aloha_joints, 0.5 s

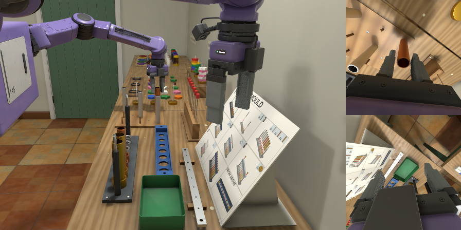R joints 135 31 32 63 104 104 -153, 602 -349 329, 0 0 -100, -77 -64 0, 94. L joints 111 54 46 62 -41 -87 -49, 575 498 129, -1 0 -100, 96 27 -1, 37. Torso joints 761. Base. Camera 408 -809 498, 17 92 -35, 98 -18 2
[1.931, 0.945, 0.809, 1.081, -0.707, -1.525, -0.856, 0.39, 2.362, 0.548, 0.563, 1.091, 1.810, 1.811, -2.670, 1.00, 0.761, 0.000, 0.000, 0.000]

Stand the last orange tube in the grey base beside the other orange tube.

[1.915, 0.941, 0.807, 1.074, -0.711, -1.505, -0.867, 0.16, 2.361, 0.547, 0.563, 1.090, 1.810, 1.811, -2.671, 1.00, 0.761, 0.000, 0.000, 0.000]
